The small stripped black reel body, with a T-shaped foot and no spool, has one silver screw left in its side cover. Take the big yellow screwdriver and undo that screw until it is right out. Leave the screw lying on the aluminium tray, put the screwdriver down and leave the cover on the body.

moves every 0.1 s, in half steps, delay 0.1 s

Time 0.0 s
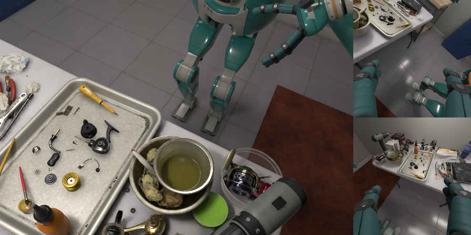C554 R461565444502562421400502499126t500425646i512574647m488574647e425583529 L565603395425565513486466593126t500575645i512426647m488426647e657620399

hold
R500506500 L500506500
R499520498e497520495 L500518500e507510501
R499534498502500499500e497536490 L499534498e511522499
R499546498e496548489 L499546498502500499500e509536500
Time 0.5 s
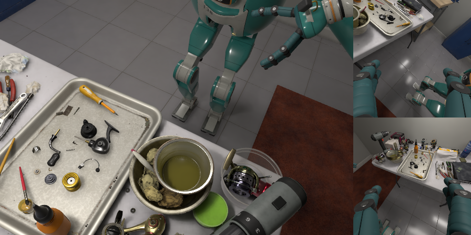C554 R461569444502562422400502499126t500425646i512574647m488574647e425585528 L565607395426565513486466593126t500575645i512426647m488426647e658621399

R499552498e496556489 L500552500e507544505
R500550500e496556489 L500550500e507544505
R500544500e496548489 L500544500e505540502
R500540500e497544490 L500542500e504538500
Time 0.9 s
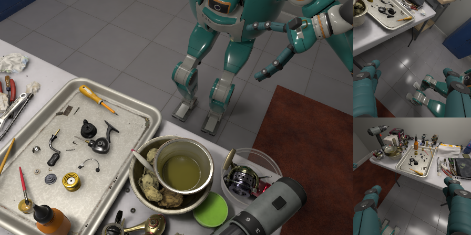C554 R461580444502562422400502499126t500425646i512574647m488574647e424597526 L565618395426565514486465593126t500575645i512426647m488426647e660630400

R500538500e495542491 L500540500e504538498
R500538500e495542491 L500538500e503538496
R501536502e495538491 L500534500e502534495
R501524502498500501500e496528493 L501524502498500501500e502526492
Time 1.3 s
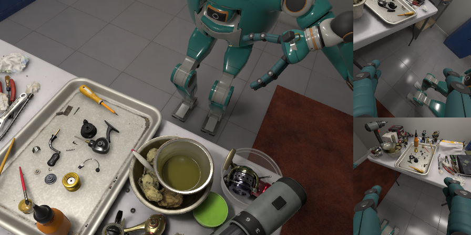C554 R461588444502562422400502499126t500425646i512574647m488574647e423607524 L565627395426566514486465593126t500575645i512426647m488426647e660639399

R501508502e499512494
R501500502
hold
hold
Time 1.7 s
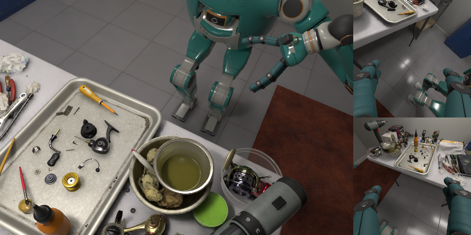C554 R461590444502561421400502499126t500425646i512574647m488574647e423610522 L565628395425565513486466593126t500575645i512426647m488426647e661642398

hold
L500500500 E500518
hold
hold
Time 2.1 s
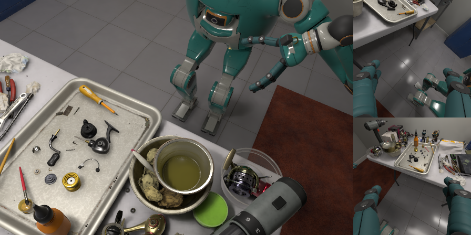C554 R461590444502562421400502499126t500425646i512574647m488574647e423611522 L565628395425565513486466593126t500575645i512426647m488426647e661642399

hold
hold
hold
R499504494502504492500t500504500i500496500m500496500
R496508489503506485500t500512500i500488500m500488500
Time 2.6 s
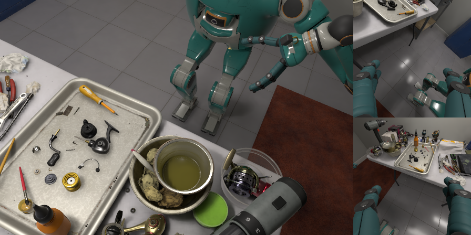C554 R461590444502562421400502499126t500425646i512574647m488574647e423611522 L565628395425565513486466593126t500575645i512426647m488426647e661642399

R494512485505510477500
R494514481507512471500t500510499i500490499m500490499
R493514479508514468500t500507499i500490499m500490499
R492514477508514468500t500506500i500489500m500489500
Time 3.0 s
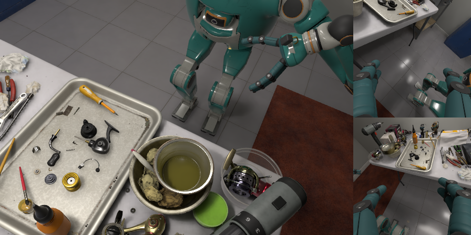C554 R460593441507564423402518506107t500438646i512561647m488561647e423611523 L565628395425565513486466593126t500575645i512426647m488426647e661642399

R492516477506512469500t500506500i500488500m500488500
R493516479506512469500t500506500i500487500m500487500
R493516479506514469500t500508500i500488500m500488500
R493514479508514468500t500508500i500488500m500488500
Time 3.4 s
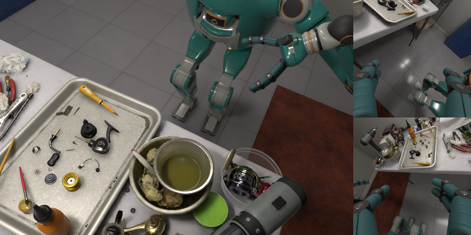C554 R459596436515565426410541517085t500445645i512547647m488547647e423612523 L565628395425565513486466593126t500575645i512426647m488426647e661642399

R493514479507514467500t500509500i500488500m500488500
R493516479506514469500t500509500i500495500m500495500
R493516479506514469500t500509500i500495500m500495500
R492516477506514469500t500510500i500497500m500497500
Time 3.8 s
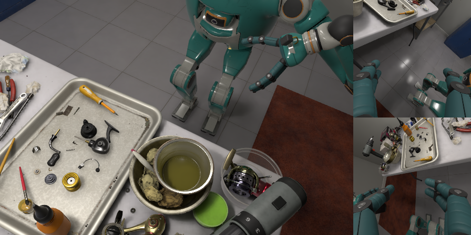C554 R457599431524565427425560529062t500455645i512534647m488534647e423614522 L565628395425565513486466593126t500575645i512426647m488426647e661642399

R493516479506512469500t500502500i500498500m500498500
R493516479508512468500t500510498i500491498m500491498
R493516479508514468500t500505500i500499500m500499500
R491516480506514469500t500505500
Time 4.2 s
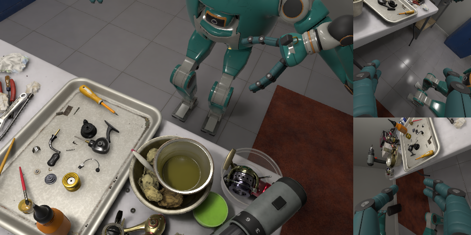C554 R456603426532562428445574539050t500464645i512530646m488530646e423617522 L565628395425565513486466593126t500575645i512426647m488426647e661642399

R491516480505514468500t500505500i500498500m500498500
R493516479507514467500t500501500i500501500m500501500
R493516479508512468500
R493516479506512469500
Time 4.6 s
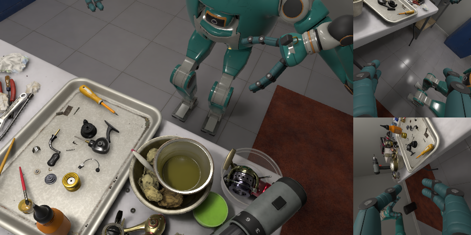C554 R454606422539557427469582548041t500470645i512528646m488528646e423620521 L565628395425565513486466593126t500575645i512426647m488426647e661642399

R493516479506514469500
R493516479508514468500
R493516479509514470500
R494516476510514472500
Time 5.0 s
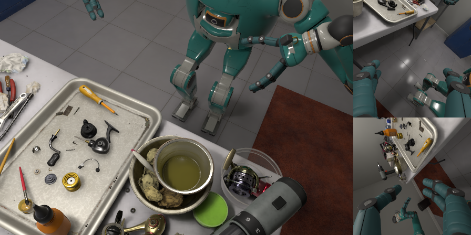C554 R453609417545551426494584554044t500469645i512530646m488530646e423624521 L565628395425565513486466593126t500575645i512426647m488426647e661642399

R494518472515516478500
R493520470522518486500
R493520470527518494500
R493518470530518500500
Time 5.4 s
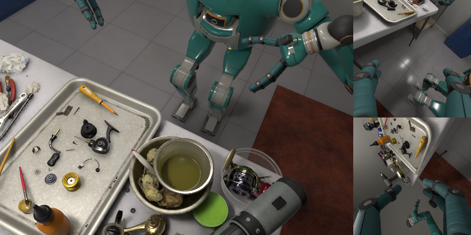C554 R451613411544552427515576563044t500469645i512530646m488530646e422621518 L565628395425565513486466593126t500575645i512426647m488426647e661642399

R493518470530518501500
R491518471530518501500
R493518470530518501500
R492518468530516501500
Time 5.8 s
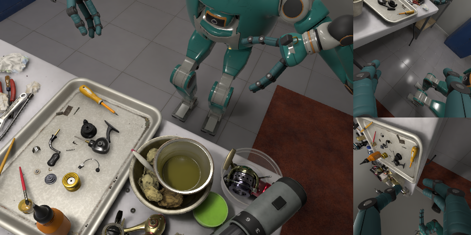C554 R449618404535568435524560576044t500469645i512530646m488530646e421611509 L565628395426565513486466593126t500575645i512426647m488426647e661642399

R493518467530516501500
R493520467530518501500
R493520467530518501500
R493518470530516501500
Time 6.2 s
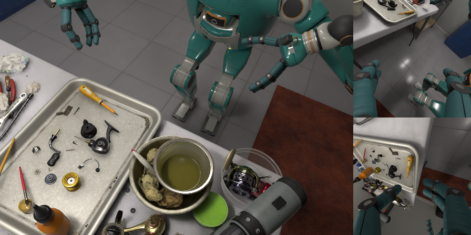C554 R447622398527582449535541584044t500469645i512530646m488530646e422611492 L565628395426565513486466593126t500575645i512426647m488426647e661642399

R493518470531516503500
R492520468531518503500
R493520467530518501500
R493520467530516501500
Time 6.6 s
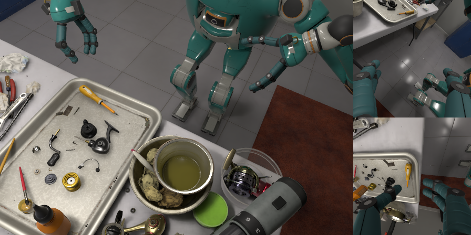C554 R445627391521592467546521587044t500469645i512530646m488530646e427609476 L565628395426565513486466593126t500575645i512426647m488426647e661642399

R493520467530516501500
R492518468529516502500
R493516474524514503500e537472450
R497512481517510502500e527470467
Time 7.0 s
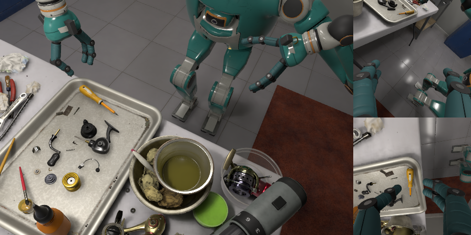C554 R444631384518598487556501583044t500469645i512530646m488530646e436605460 L565628395426565513486466593126t500575645i512426647m488426647e661642399

R497504490508506502500e515482485
hold
R500500500
R500502500500500500500
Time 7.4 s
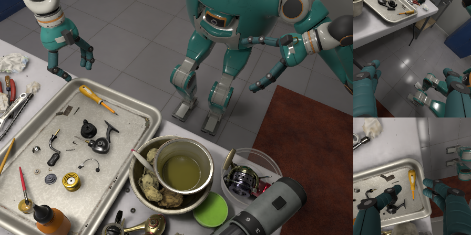C554 R443633382516599494560495580044t500469645i512530646m488530646e440601456 L565628395425565513486466593126t500575645i512426647m488426647e661642398

hold
R500504500t500503500i500497500m500497500
R501522497502500499500t500504500i500496500m500496500
R503544494504500495500t500504500i500496500m500496500
R504554491506500494500i500498500m500498500
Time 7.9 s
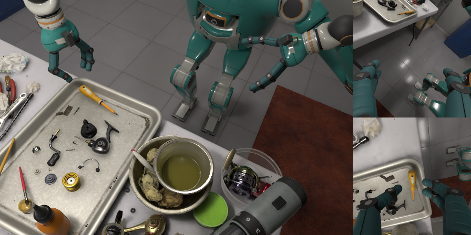C554 R443635382516598495560494580040t500471645i512528646m488528646e440602455 L565628395425565513486466593126t500575645i512426647m488426647e661642398

R502552492505500497500t500508498i500494499m500494499
R501530497t500502500i500499500m500499500
R500510500t500507499i500495499m500495499
R500500500t500497501i500501501m500501501
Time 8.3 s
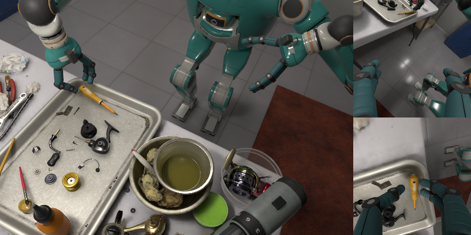C554 R444645381519598498560490579030t500477644i512523646m488523646e441606453 L565628395425565513486466593126t500575645i512426647m488426647e661642398

hold
R502502499
R504514500
R507528501
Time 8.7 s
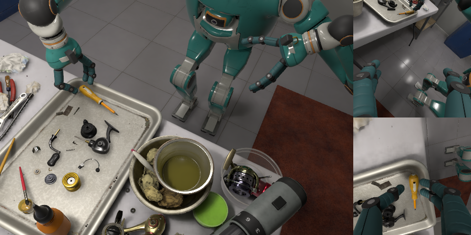C554 R444645380519598498560490579032t500475645i512524647m488524647e441607454 L565628395425565513486466593126t500575645i512426647m488426647e661642398

R504528498
R498520496i500501500m500499500
R495518496502502499500t500501500i500503501
R495516496i500505502
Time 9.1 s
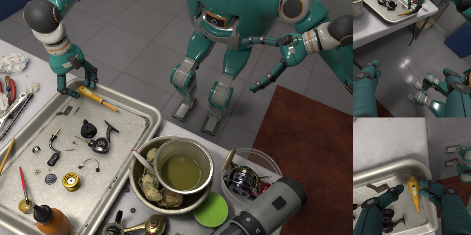C554 R445650380519598498560490579031t500475645i512520645m488524647e441609454 L565628395425565513486466593126t500575645i512426647m488426647e661642398

R496512497500500500500i500506502
Ri500507502
Ri500507502
Rt500503501i500500502m500496500
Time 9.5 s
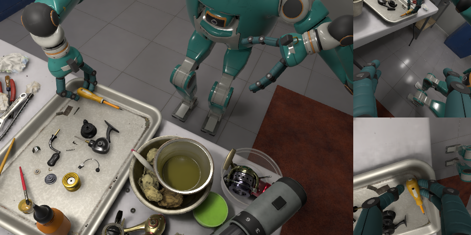C554 R444651379520598498560489579030t500475645i512520646m488523647e442609452 L565628395425565513486466593126t500575645i512426647m488426647e661642398

Rt500504500i500498501m500495500
Rt500504500i500497500m500495500
Rt500505500i500496500m500495500
Rt500499500i500496500m500500499
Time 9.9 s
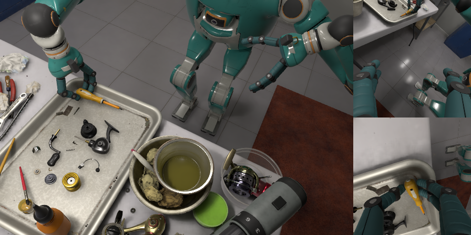C554 R444651379520598498560489579024t500478645i512517646m488520647e441609453 L565628395425565513486466593126t500575645i512426647m488426647e661642398

Rt500499500m500501500
Rt500505498i500498499m500496498
Rt500517494i500493497m500488496
Rt500525489i500486494m500481493
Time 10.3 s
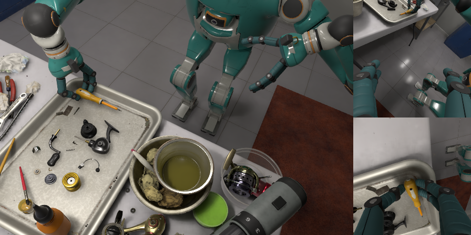C554 R444651379520598498560489579022t500479645i512514646m488520646e441609453 L565628395425565513486466593126t500575645i512426647m488426647e661642398

Rt500526488i500483493m500480493
Rt500524489
hold
Rm500480492
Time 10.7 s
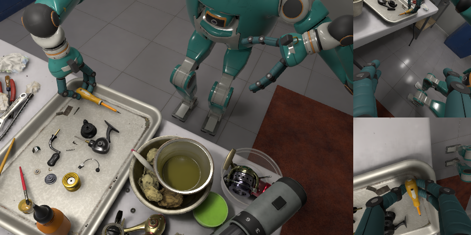C554 R444651379519598498560489579017t500482645i512515646m488518646e441609453 L565628395425565513486466593126t500575645i512426647m488426647e661642398

hold
hold
R500492500
R500478500
R500460500t500521490i500484493m500482493
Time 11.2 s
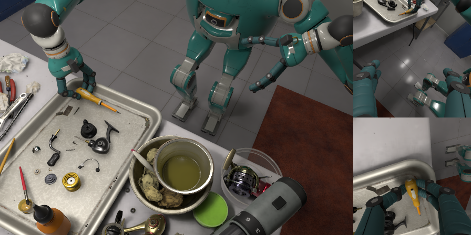C554 R444651379519598499560489579017t500482645i512515646m488518646e441609453 L565628395425565513486466593126t500575645i512426647m488426647e661642398

R498452501t500516493i500488495m500486495
R500454500
R500464500
R500480500
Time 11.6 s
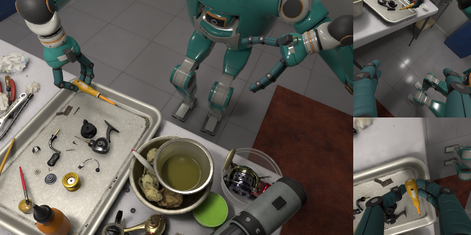C554 R444642379519598498560490579018t500482645i512515646m488518646e442604452 L565628395425565513486466593126t500575645i512426647m488426647e661642398

R500494500
hold
hold
R502494499495494503500 Lt500496500i500504500m500504500
R504486498490486508500 Lt500495500i500505500m500505500
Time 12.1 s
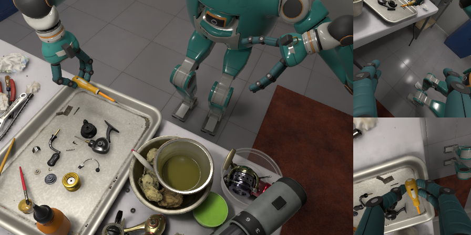C554 R444639379519598498560490579018t500482645i512515646m488518646e443603451 L565628395425565513486466593126t500575645i512426647m488426647e661642398

R503478496488480511500 Lt500495500i500505500m500505500
R503472494483476514500 Lt500496500i500504500m500504500
R506472494481476515500 Lt500496500i500505500m500505500
R504474495483474514500 Li500504500m500504500
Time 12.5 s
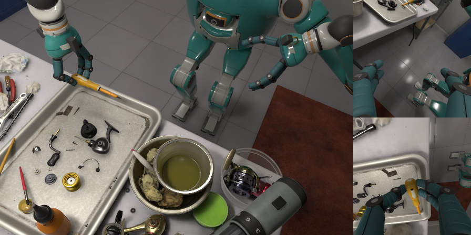C554 R445635378512599491549502587018t500482645i512515646m488518646e441601454 L565628395425565513486466593119t500569646i512432647m488432647e661642398

R505474493483474514500 Lt500497500i500504500m500504500
R506476490480474513500 Lt500497500i500504500m500504500
R508478489480474513500 Lt500497500i500504500m500504500
R508478489483474514500 Lt500497500i500504500m500504500
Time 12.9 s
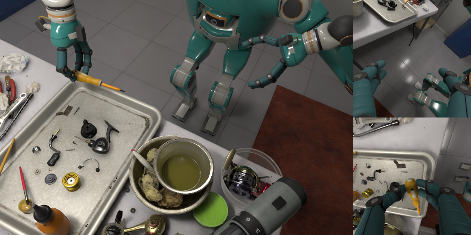C554 R446629376504598478530520593018t500482645i512515646m488518646e438600458 L565628395425565513486466593110t500565646i512438647m488438647e661642398

R508476489483474514500 Lt500497500i500504500m500504500
R507476487481476515500 Lt500497500i500504500m500504500
R508478486481476515500 Lt500497500i500504500m500504500
R510476485481474515500 Lt500497500i500504500m500504500
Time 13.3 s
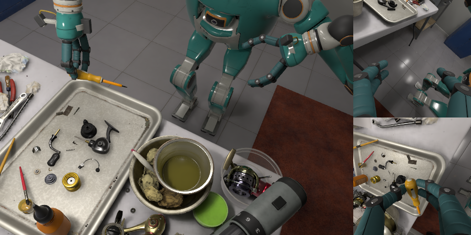C554 R447624373498594465508535593018t500482645i512515646m488518646e436599461 L565628395425565513486466593101t500561646i512443647m488443647e661642398

R508476486483474514500 Lt500497500i500504500m500504500
R507476487483474514500 Lt500497500i500504500m500504500
R509476484481474515500 Lt500496500i500504500m500504500
R511476483480474513500 Lt500496500i500505500m500505500
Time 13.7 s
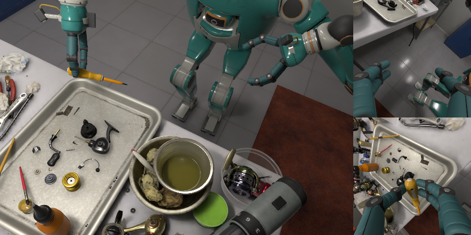C554 R449619370496588452486547587018t500482645i512515646m488518646e434599463 L565628395425565513486466593093t500557646i512447647m488447647e661642398

R508476482480474513500 Lt500496500i500505500m500505500
R506476483481474515500 Lt500496500i500505500m500505500
R509478484483474514500 Li500505500m500505500
R510480481483474514500 L496500497t500496500i500505500m500505500
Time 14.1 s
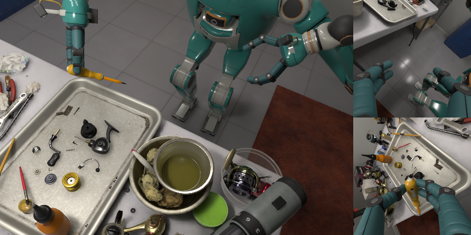C554 R451613366497579439463556574018t500482645i512515646m488518646e433600466 L565628395425565513486466593083t500553646i512453647m488453647e661642398

R511488478481474515500 L480502488504494503500t500496500i500505500m500505500
R511494478481476515500 L459504479507488505500t500496500i500505500m500505500
R510500481481476515500 L437506468513480507500t500496500i500505500m500505500
R510500481481474515500 L421508459516476509500t500496500i500505500m500505500
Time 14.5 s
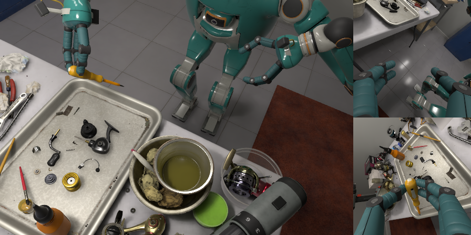C554 R453610361502570429444560557018t500482645i512515646m488518646e432602467 L560629393424564512483463591073t500548646i512458647m488458647e659641397

R509500479480474513500t500516494m500485494 L412508457517474511500t500496500i500505500m500505500
R510498476482474512500 L411508455516472512500t500496500i500505500m500505500e447508465
R510496476483474514500 L411508455516472512500t500496500i500505500m500505500e439518467
R510494476481474515500 L412508457516474512500t500495500i500505500m500505500e433522470
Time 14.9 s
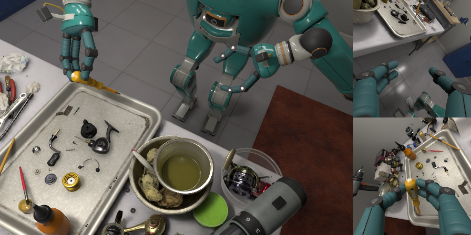C554 R456609356509560420428559536018t500482645i512515646m488518646e431605468 L542631383418557504469450581062t500544646i512464647m488464647e650640389

R511494478481474515500 L412508457517474511500t500495500i500505500m500505500
R512492475481474515500 L412508457517472511500t500495500i500505500m500505500
R512492475481474515500 L412508457516472512500t500495500i500505500m500505500
R511496474481474515500 L412508457516472512500t500495500i500505500m500505500
